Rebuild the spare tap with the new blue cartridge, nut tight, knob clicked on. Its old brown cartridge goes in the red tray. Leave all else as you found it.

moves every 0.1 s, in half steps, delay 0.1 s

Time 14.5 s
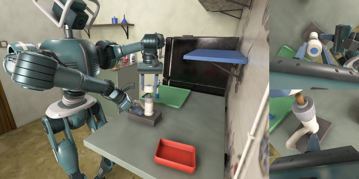C521 R506588408571568517524499403000e438519338 L514559411500600500400500506048e532507484

hold
hold
hold
hold
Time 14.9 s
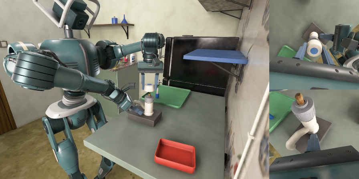C521 R506588409571568517524499403000e438519338 L515559411500600500400500506048e532507484

hold
hold
L506504499
hold
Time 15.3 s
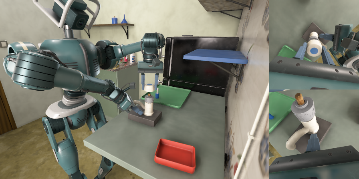C521 R506588409571568517524499403000e438519338 L515559411500600500400500506048e532507484

hold
hold
L516498487500492500500e498492492
L533494469500484500500e497490479
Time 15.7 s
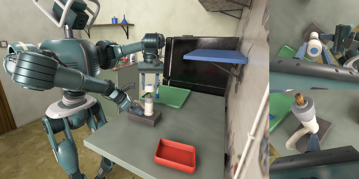C521 R506588409571568517524499403000e438519338 L516559410500600500400500504048e532507483

L553494449499476502500e498496463
L569500436499470502500e497498447
L577516429500466500500
L577536429498468499500
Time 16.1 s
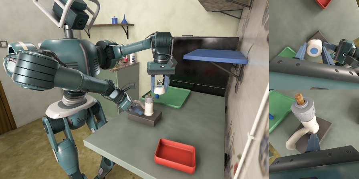C521 R506588409571568517524499403000e438519338 L529559398499600500401499483048e531506473

L566564438498472499500
L554586452498476499500
L541600465500482500500
L531606472500488500500
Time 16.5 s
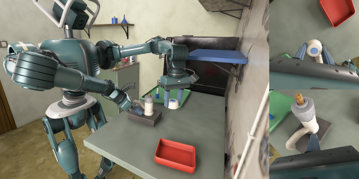C521 R506588409571568517524499403000e438519338 L540575388500600500406500466048e531514462

L522606478500492500500
L518598483498494499500
L511576491498496499500
L505554496
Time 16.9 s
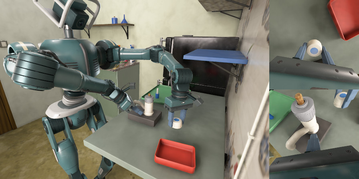C521 R506588409571568517524499403000e438519338 L543594384500600500407500462048e531524457

L504538498
L504530498
L503516499
hold
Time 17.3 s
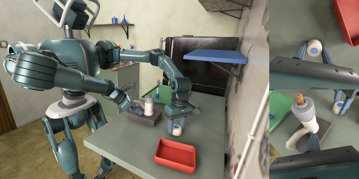C521 R506588409571568517524499403000e438519338 L543600384500600499407500462048e530527456

hold
hold
L501502498502500501518
hold
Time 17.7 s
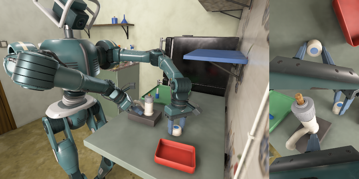C521 R506588409571568517524499403000e438519338 L543600384500600500407500462048e530527456

L501500498
L503496499
L503480499e499482504
L502462501e501470506
